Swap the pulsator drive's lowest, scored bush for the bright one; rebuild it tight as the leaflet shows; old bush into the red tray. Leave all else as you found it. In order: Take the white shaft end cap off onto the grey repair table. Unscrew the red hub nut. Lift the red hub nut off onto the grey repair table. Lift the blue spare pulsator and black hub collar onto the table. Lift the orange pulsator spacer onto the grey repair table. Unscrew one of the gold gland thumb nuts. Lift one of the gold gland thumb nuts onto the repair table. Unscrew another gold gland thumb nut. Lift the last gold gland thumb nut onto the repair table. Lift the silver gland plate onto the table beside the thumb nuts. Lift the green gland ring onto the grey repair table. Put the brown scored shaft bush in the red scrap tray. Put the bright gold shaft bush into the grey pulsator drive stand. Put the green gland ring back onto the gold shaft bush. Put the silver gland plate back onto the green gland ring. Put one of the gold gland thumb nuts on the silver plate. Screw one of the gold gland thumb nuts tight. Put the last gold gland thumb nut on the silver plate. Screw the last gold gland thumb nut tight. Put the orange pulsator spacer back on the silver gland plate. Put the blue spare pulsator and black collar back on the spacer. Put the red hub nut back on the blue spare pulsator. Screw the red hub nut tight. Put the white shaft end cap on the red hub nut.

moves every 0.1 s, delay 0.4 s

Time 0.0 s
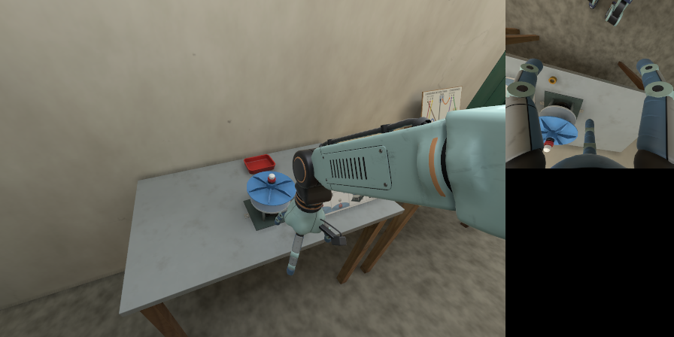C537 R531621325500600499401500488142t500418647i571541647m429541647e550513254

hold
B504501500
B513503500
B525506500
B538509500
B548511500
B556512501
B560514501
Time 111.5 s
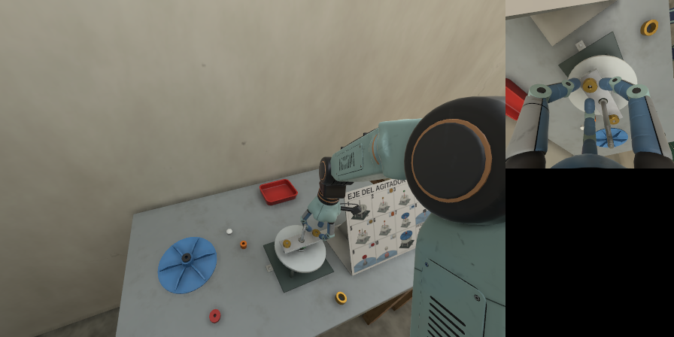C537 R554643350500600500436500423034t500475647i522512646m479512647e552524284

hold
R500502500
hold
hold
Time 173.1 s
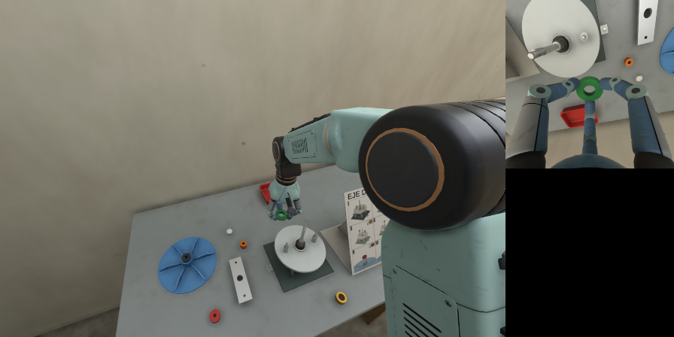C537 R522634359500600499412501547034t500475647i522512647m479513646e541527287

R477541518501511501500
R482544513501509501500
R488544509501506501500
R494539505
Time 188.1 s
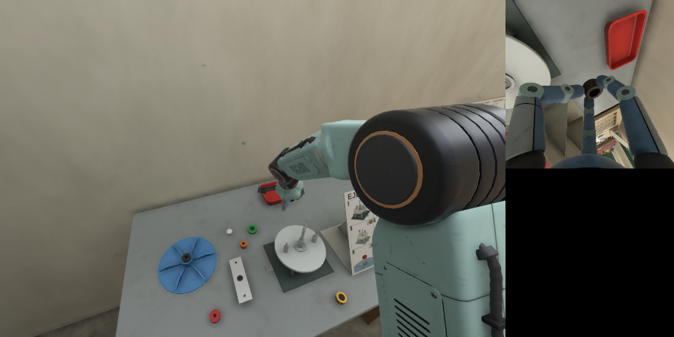C537 R534637383519590540539456581026t500482633i521508652m479511653e540529290

R494521546501497500500
R494520546502497500500
R495519543502497500500
R496518536
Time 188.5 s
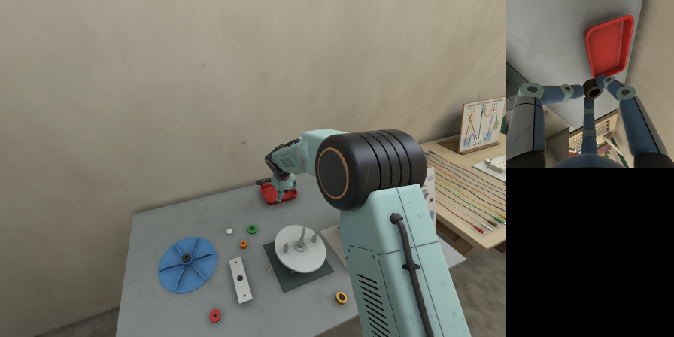C537 R532646403518590541536456582026t500482633i521508652m479511653e538544306

R497516528501498500500
R498513517
R499510508
R500505503
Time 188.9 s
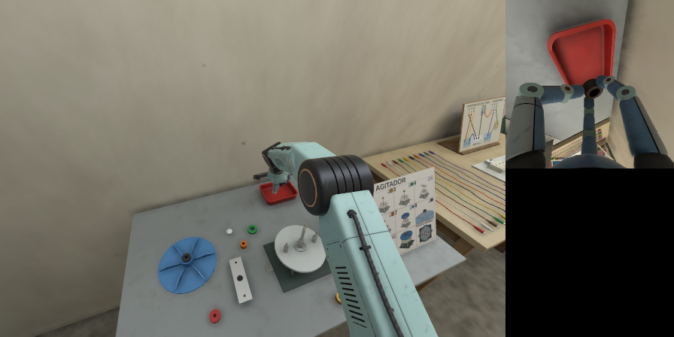C537 R530655422516590542532455584026t500482633i521508652m479511653e536564318

R500502502
hold
R500500500
hold
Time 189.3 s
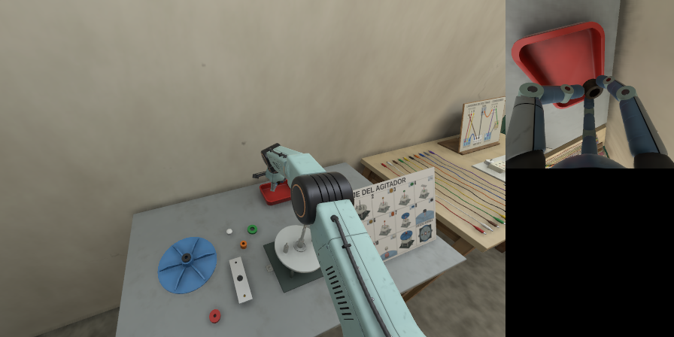C537 R528661431515589542531455584026t500482633i521508652m479511653e535577324

hold
R501501499500503500500
R502503499500506500500
R502504498500508500500
R502506498500509500500
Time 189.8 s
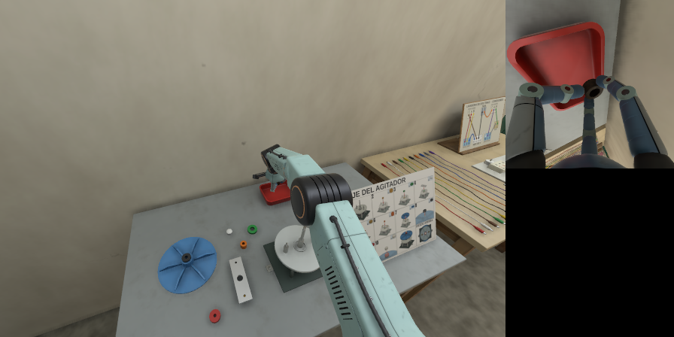C537 R529662431515589543531455584026t500482633i521508652m479511653e535578324

R502510498500508500500
R502514498500507500500
R501519498
R500523499
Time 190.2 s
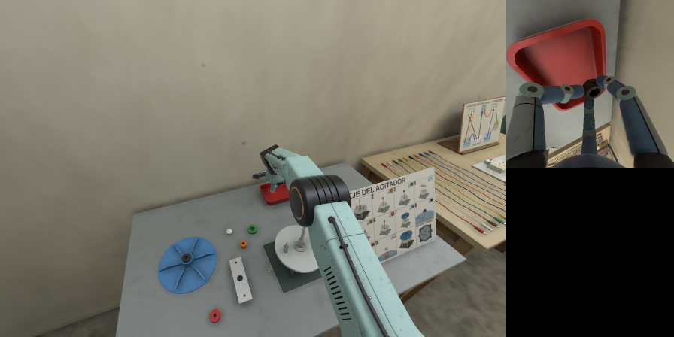C537 R529663431518589541537455581026t500482633i521508652m479511653e535579324

R500518501
R500512501
R500506500
hold
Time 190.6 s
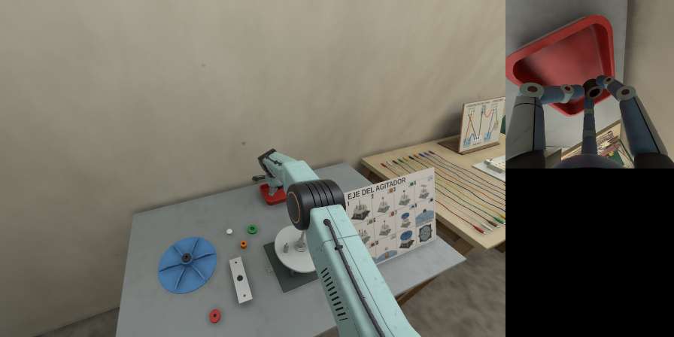C537 R530669430522589539545455577026t500482633i521508652m479511653e534584325

hold
hold
Ri506506499m493505499
Ri506507499
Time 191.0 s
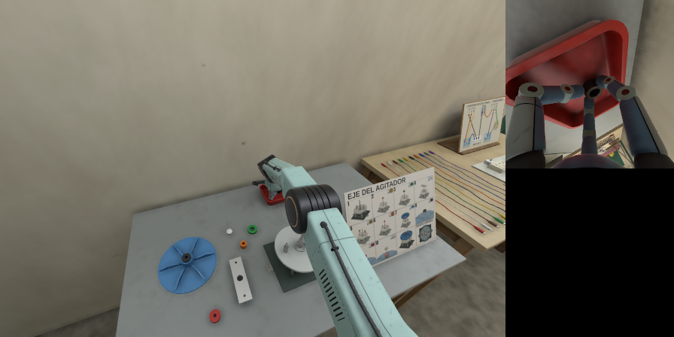C537 R530675430522589539545455577026t500482633i521508652m479511653e534588326

Ri505508499m493506499
Ri506505498m494504498
hold
Ri503501498m498501498
Ri500500497m500500497
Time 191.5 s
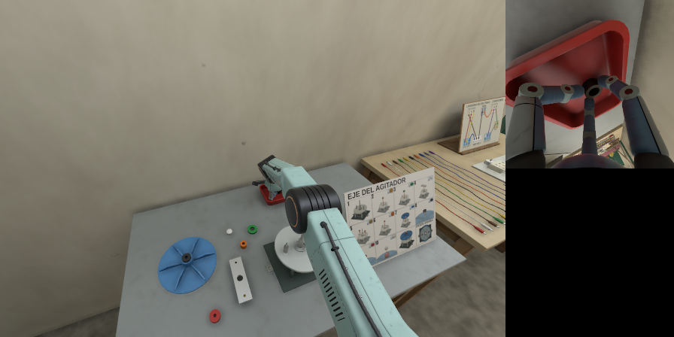C537 R530675430522589539545455577032t500482633i524512651m475513652e534588326

Rm501499497
Rm502499497
hold
hold
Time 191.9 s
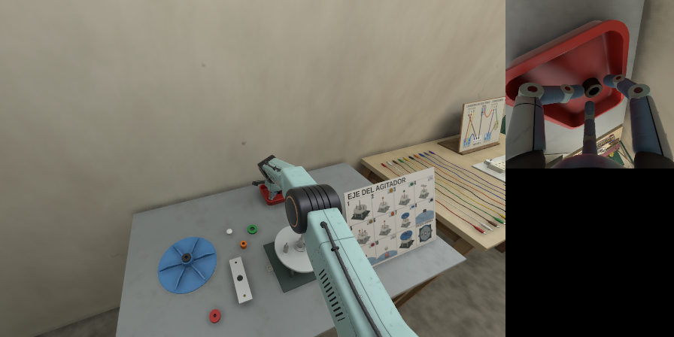C537 R530675430522589539545455577041t500482633i529516649m470517650e534588326

R500490500
R500478500
R500465500
R500456500
R500449498
R501449496499499500500
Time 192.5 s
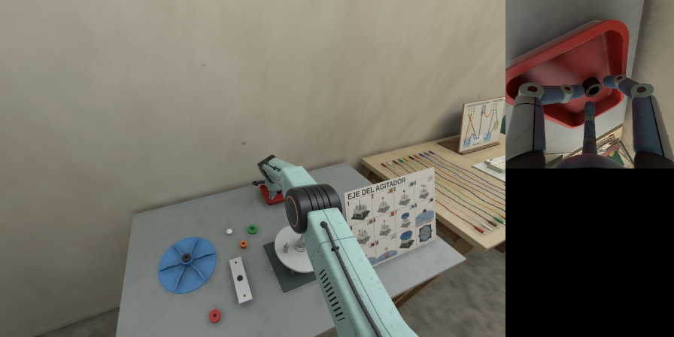C537 R530674430522589539544455577038t500482633i528516647m472516647e534586326

R505451489498495499500
R508454480496491499500
R512462468494487500500
R515473461493483500500
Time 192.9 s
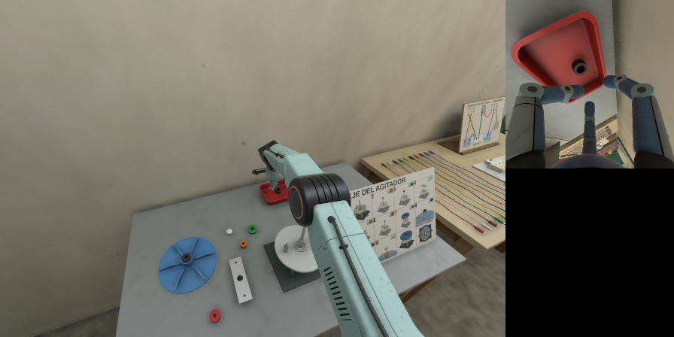C537 R530656430522589539544455577038t500482633i528516647m472516647e534576323

R518480455493480500500
R518485453493478500500
R518487452493478500500
R518489453493478501500
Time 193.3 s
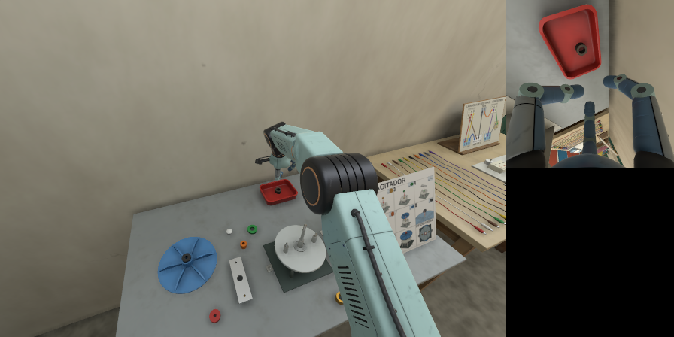C537 R533637421518591538534458584038t500482633i528516647m472516647e538557315

R518489452494478501500
R518488452495478501500
R519488451495477501500
R519488453496477502500
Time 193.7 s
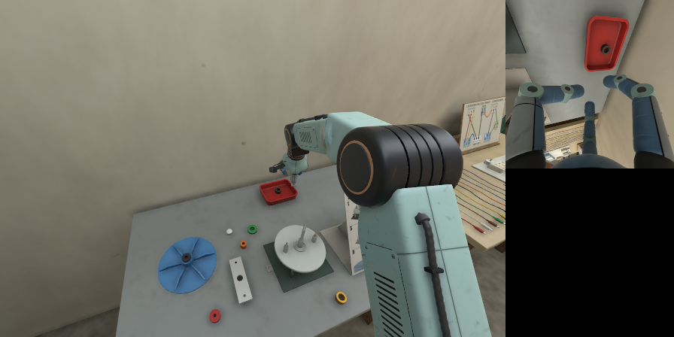C537 R540629401507594534505466594038t500482633i528516647m472516647e545537300

R519488452497477502500
R518488452498477502500
R518488452498477503500
R519488452499477503500
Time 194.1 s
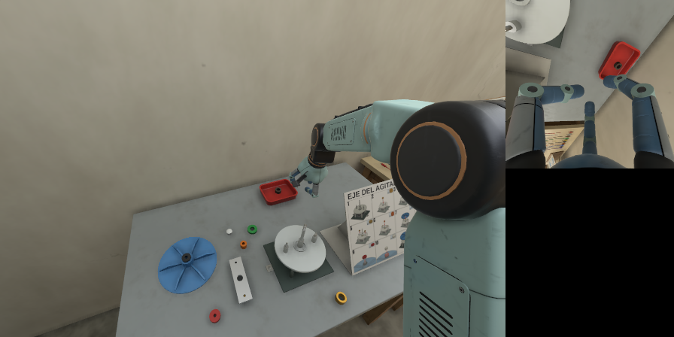C537 R548624380495596528474472592038t500482633i528516647m472516647e551525285

R519489452499477503500
R518489453500477504500
R518488453501477504500
R519488452502477504500
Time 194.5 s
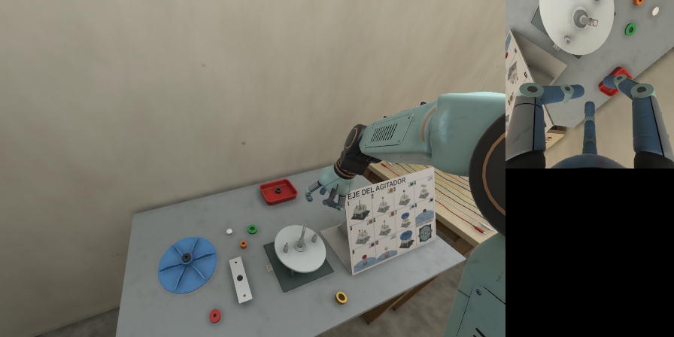C537 R555618359482596523445471579038t500482633i528516647m472516647e554517269

R519490451502477505500
R519493452503478505500
R517505457503480504500
R514518463503483504500
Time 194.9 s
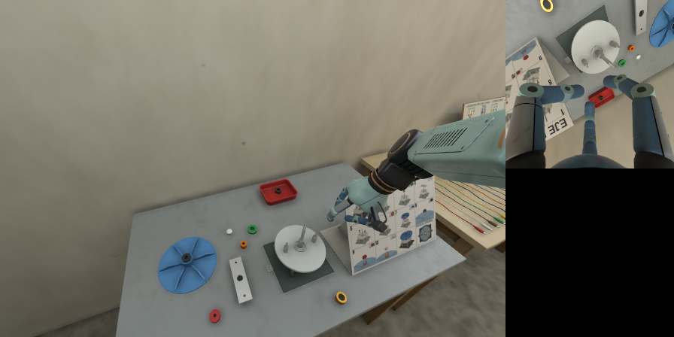C537 R563613339470594517424466556038t500482633i528516647m472516647e554513256

R510534475502488503500
R507546487500493502500
R503551495
R501553499
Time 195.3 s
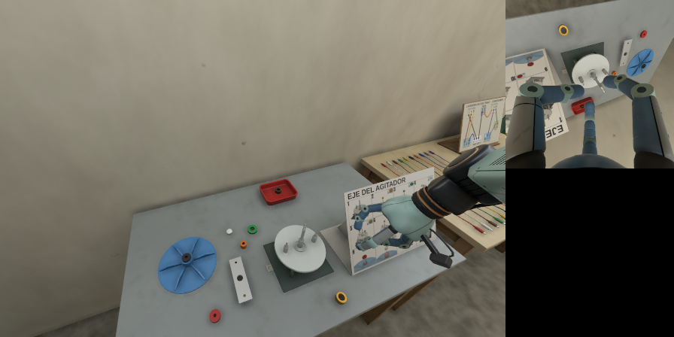C537 R570610318459591511413458527038t500482633i528516647m472516647e551512249

R500553500500500499500
R500552500
R500551500
R500549501
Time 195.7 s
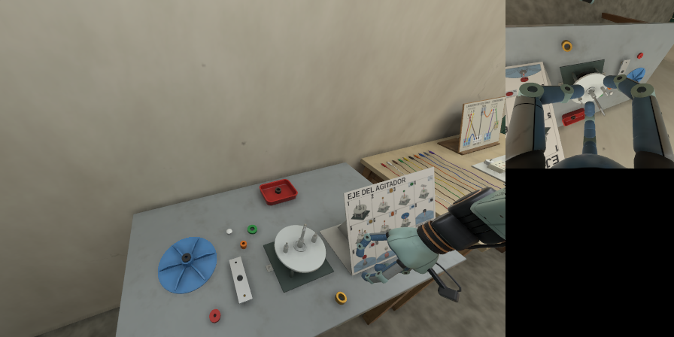C537 R573628311454589508413454516038t500482633i528516647m472516647e558514258

R500542500
R500533500
R500523500
R500514500
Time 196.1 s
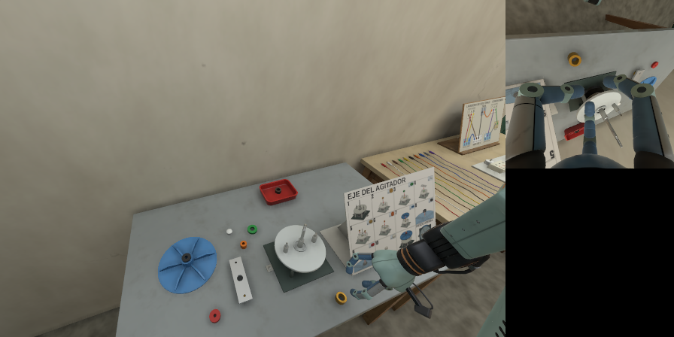C537 R573651311455589507413454516038t500482633i528516647m472516647e570521274

R500507500
hold
R500500500501500500500
hold
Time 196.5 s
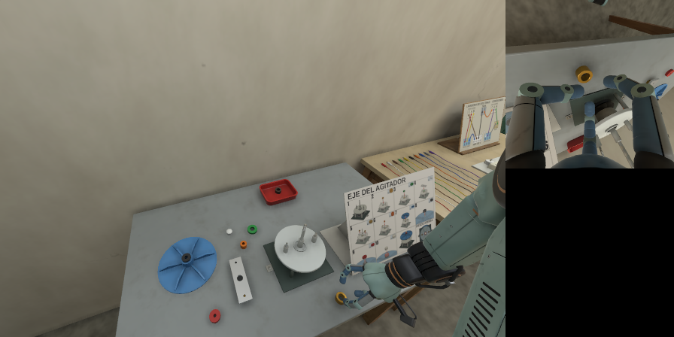C537 R573666311455589507412454516038t500482633i528516647m472516647e578529285

hold
R501507500
R501514501
R501518501
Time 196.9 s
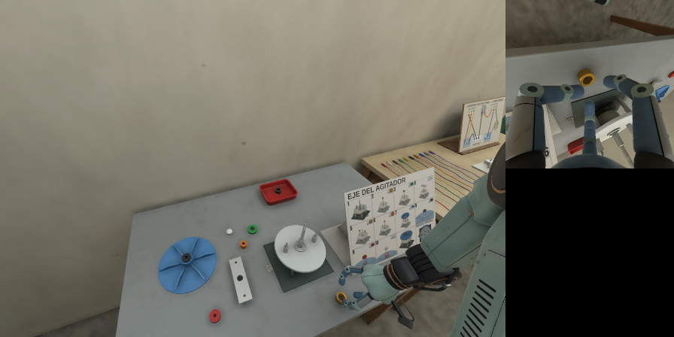C537 R573668311455589508412455515038t500482633i528516647m472516647e579530286

R500517501
R500513500
R500508500
R500504500
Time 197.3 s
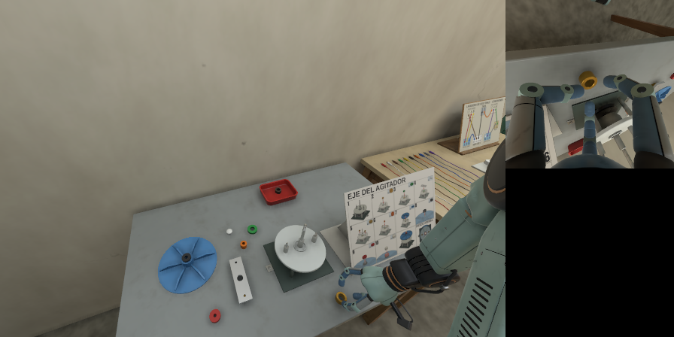C537 R573671311455589508412454515038t500482633i528516647m472516647e581532288

R500502500
hold
hold
hold
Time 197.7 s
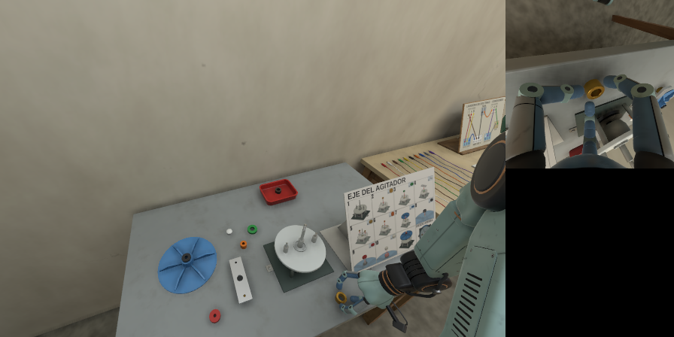C537 R573677311455589508412454515038t500482633i528516647m472516647e583537292

Ri493496502m507496502
hold
Ri493496502m507496502
Ri492496501m508496501
Ri492496501m508495501
R500501500
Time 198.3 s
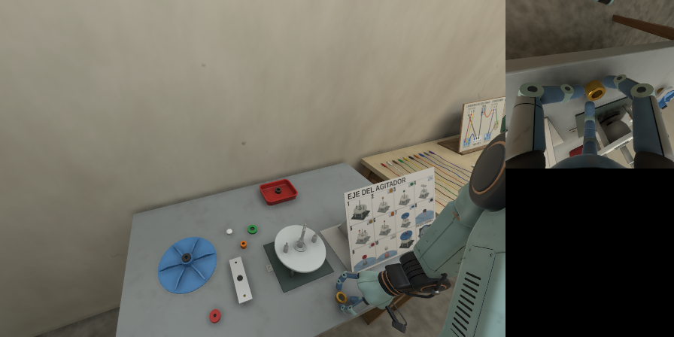C537 R573677311455589508412455515037t500482633i527515647m473515647e584537293

R500501500i489495499m510496499
Ri489495498m512497498
hold
hold
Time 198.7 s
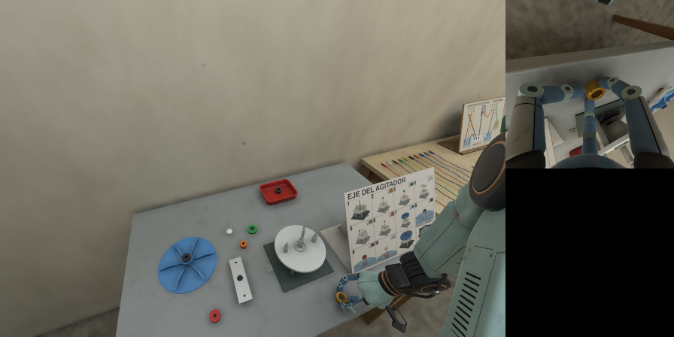C537 R573677311455589508412454515028t500482633i522512651m479511650e583537293

Ri489496496
R500500500
R500497500
R500493500
R500493500
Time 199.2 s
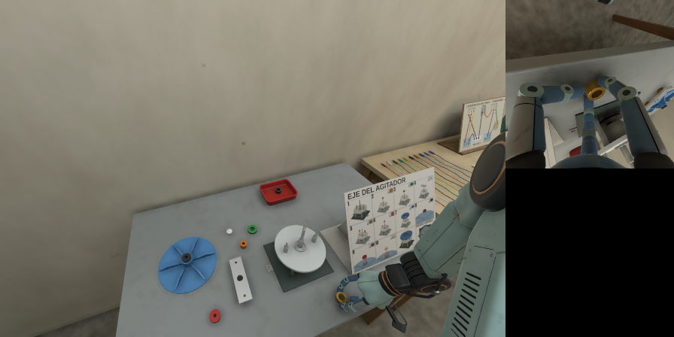C537 R573677311455589508412454516026t500482633i521511653m480509652e584537293

R500495500
R500497500
hold
hold
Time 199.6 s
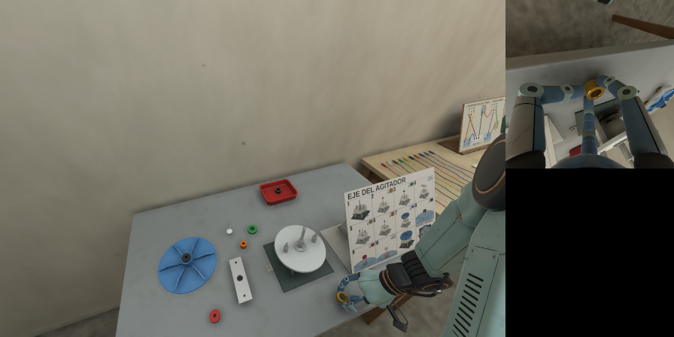C537 R573675311455589508412455515026t500482633i521509652m480509652e583536291

hold
R500491500
R499479501499501500500
R496466503498505498500
R492459505497510497500
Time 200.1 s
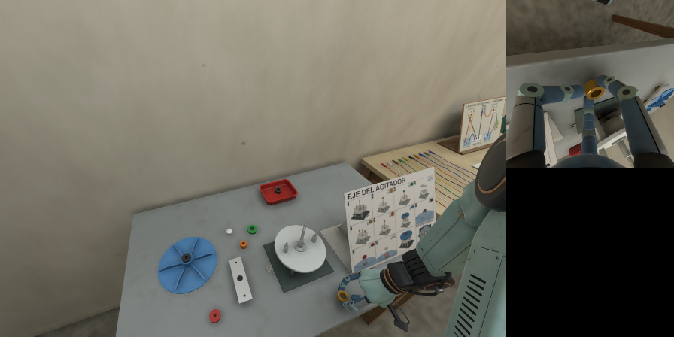C537 R573674311455589508412455516026t500482633i521508652m480509652e582535290

R487456510496518496500
R483456514495525494500
R480460517494531493500
R477465519495534494500
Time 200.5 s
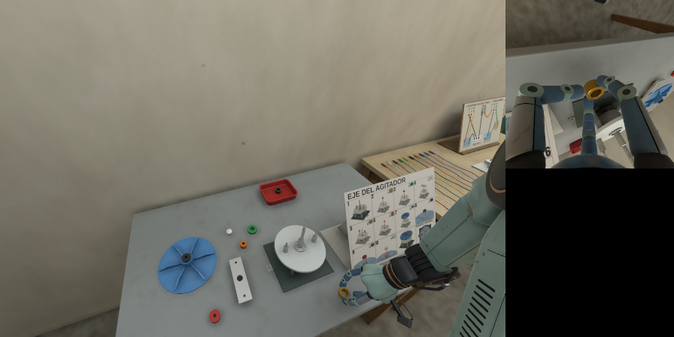C537 R572666312457590508412456519025t500482633i521508652m480509652e577528284

R477470520497535495500
R479473519498534495500
R480475518500532496500
R481476517502531497500
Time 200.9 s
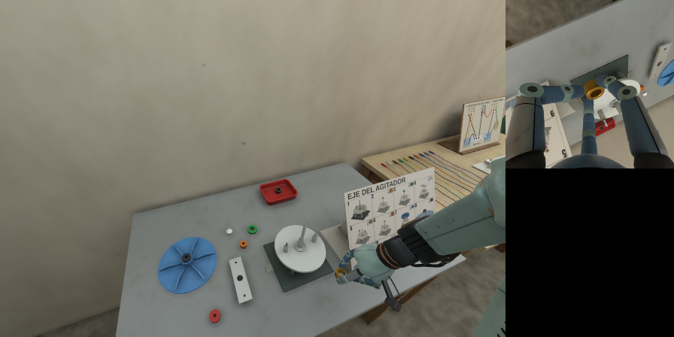C537 R566647317470594515421466552025t500482633i521508652m480509652e560516266

R481476517503531498500
R480476517504531498500
R480476517505531499500
R480477517506531499500
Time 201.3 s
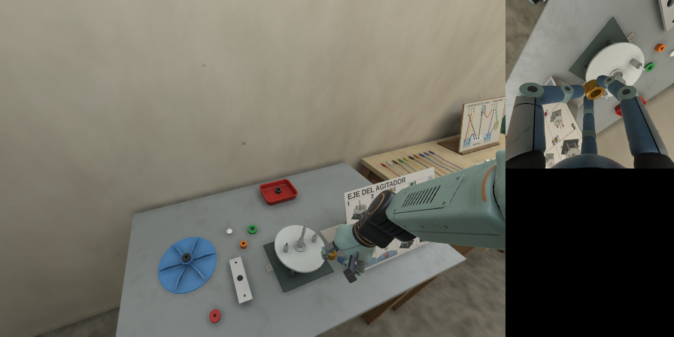C537 R557636326487597522453474584025t500482633i521508652m480509652e552512252

R480477517508532500500
R480478517509531500500
R483486515509526500500
R487497512508520501500
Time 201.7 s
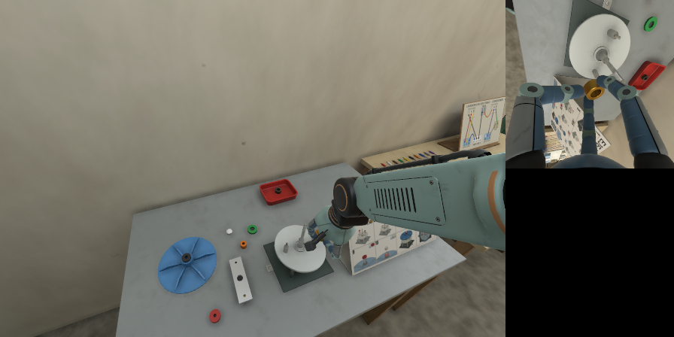C537 R549625333503595530493470595025t500482633i521508652m480509652e551512246

R491512508505513501500
R495526504503508500500
R498538502502504500500
R499544501
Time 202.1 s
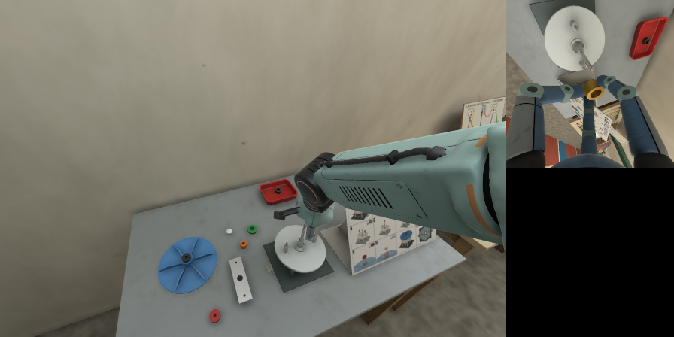C537 R542617340519591536533460585025t500482633i521508652m480509652e551512248

R500541500
R500535499
R500524499
R500515499
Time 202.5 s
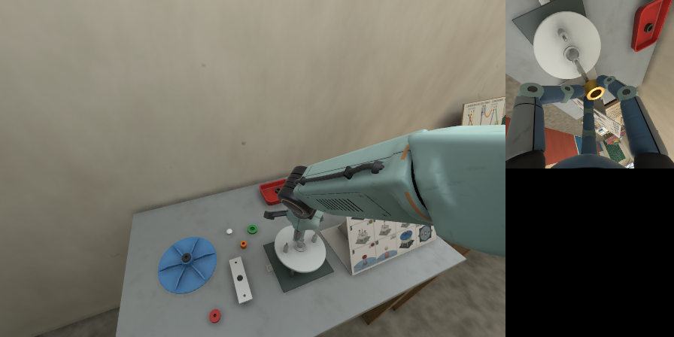C537 R539627343525589538544455578025t500482633i521508652m480509652e547514258

R500507499
R500503500
hold
hold
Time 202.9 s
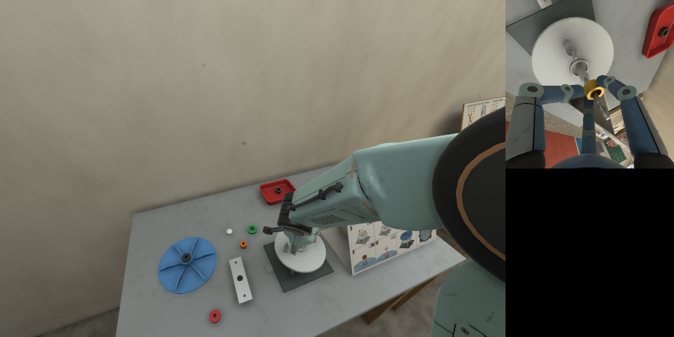C537 R539642343524589538545455577025t500482633i521508652m480509652e544517268

hold
R500504499
R500508498
R500511498
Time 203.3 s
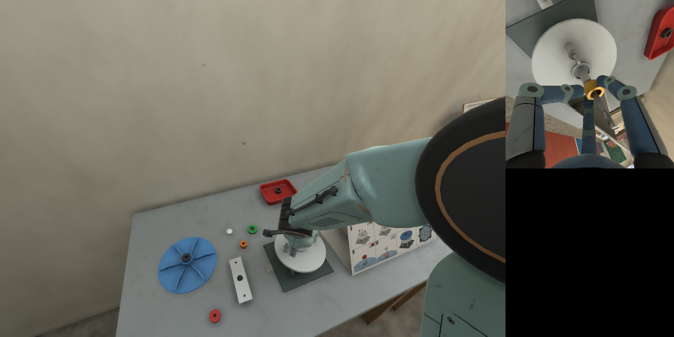C537 R539644343524589538545455577025t500482633i521508652m480509652e543518270

R500513499
R500517500
R499519500
R499515500
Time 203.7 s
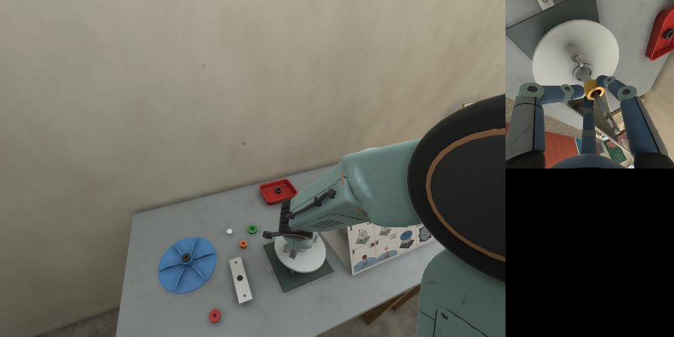C537 R539646342524589538544455577025t500482633i521508652m480509652e543519271

R499510500
R500505500
hold
hold
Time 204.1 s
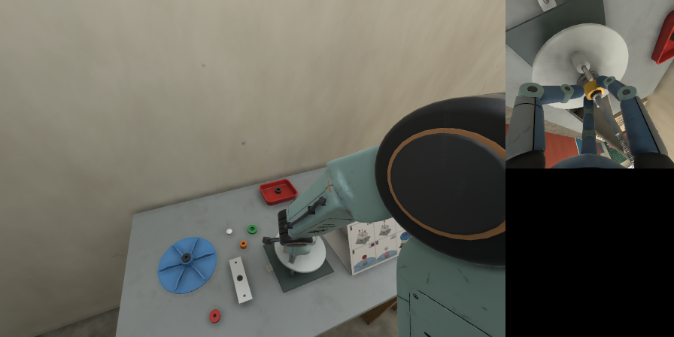C537 R539653342524589538545455577026t500482633i520509652m479509653e541522277

R499500500
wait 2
R500500500i507505499m495504499
Rm493505499
Ri506506499m494506499
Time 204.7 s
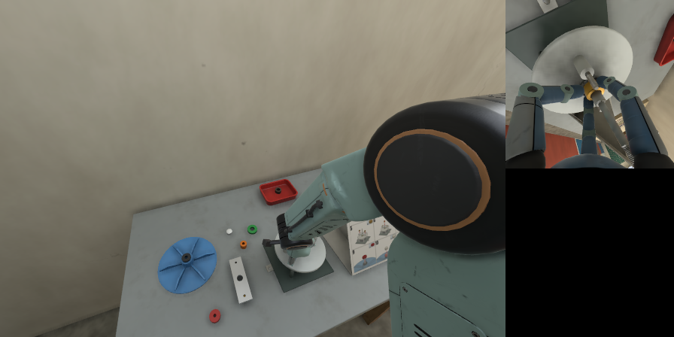C537 R539655342524589538545455577026t500482633i520509652m479509653e540523280

Ri505504499m494506498
Ri502502498m496503498
Ri501502498m498501498
Ri500501497m500500497
Rm501500497
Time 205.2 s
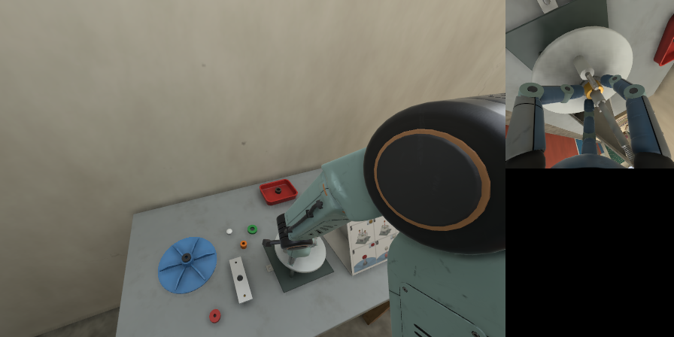C537 R539655342524589538544455577036t500482633i526514651m473514652e540523280

Rm501500498
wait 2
R500492500
R500483500
R500474499
R500466499
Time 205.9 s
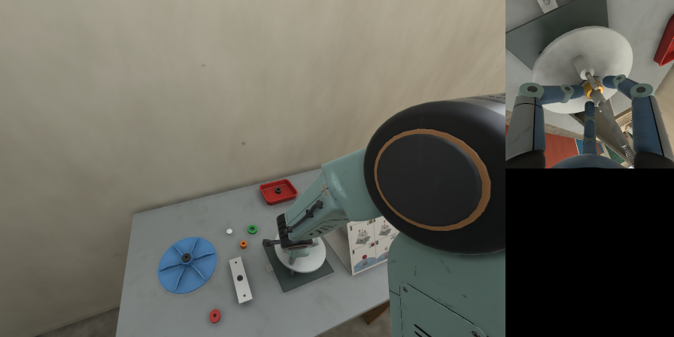C537 R539655342524589538544455577038t500482633i527515647m472516647e540523280

R500461500
R500459500
R500460500
R501465500
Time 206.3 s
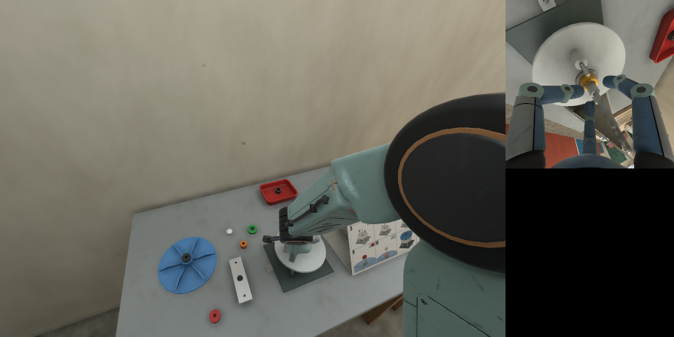C537 R539649342524589538544455577038t500482633i527515647m472516647e542520274

R501473500
R500482500
R500490501
R500497501
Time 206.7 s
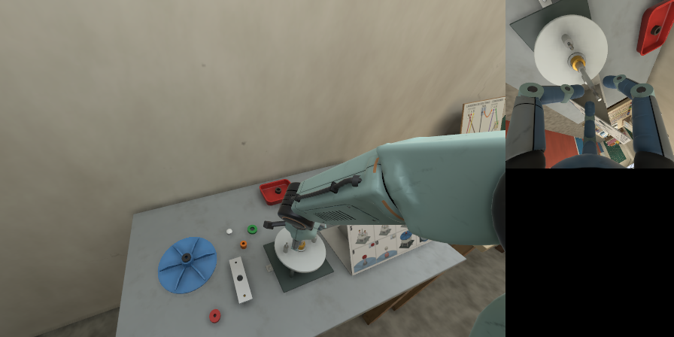C537 R539631342524589538544455577038t500482633i527515647m472516647e547514260

hold
hold
Rt500497503i503502501m498501501
Rt500483511i513508503m487507503
